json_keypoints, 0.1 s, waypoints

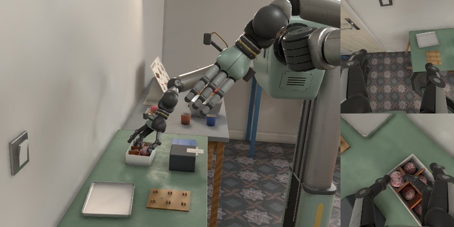R 524 -236 78, 41 41 -82, 72 -69 2, 29, tips 0 -24 145, 23 78 145, 0 23 146, -23 79 145. L 379 436 496, 60 -5 -80, -22 -97 -11, 126, tips 0 76 145, 23 -74 147, 0 -74 147, -23 -74 147. Base. Camera 492 1367 754, -4 -95 -31, -100 3 5
{"right": {"points": [474.9, -285.0, 176.5, 506.1, -219.4, 77.9, 541.7, -253.3, 78.9], "thumb": [0.0, -24.4, 144.8], "index": [23.0, 78.0, 144.8], "middle": [0.0, 22.6, 146.1], "ring": [-23.0, 78.5, 144.7]}, "left": {"points": [307.0, 441.9, 591.5, 363.0, 365.4, 487.8, 394.9, 507.1, 503.4], "thumb": [0.0, 75.8, 144.9], "index": [23.0, -74.1, 146.5], "middle": [0.0, -74.1, 146.5], "ring": [-23.0, -74.1, 146.5]}, "base": [0.0, 0.0, 0.000]}

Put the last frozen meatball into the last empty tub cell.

{"right": {"points": [474.7, -285.1, 168.9, 511.9, -224.2, 70.9, 536.9, -247.9, 71.7], "thumb": [0.0, -13.3, 141.5], "index": [23.0, 78.0, 145.0], "middle": [0.0, 5.2, 140.1], "ring": [-23.0, 78.6, 144.6]}, "left": {"points": [306.9, 441.8, 591.4, 363.0, 365.3, 487.8, 395.0, 507.0, 503.5]}, "base": [0.1, 0.3, 0.000]}
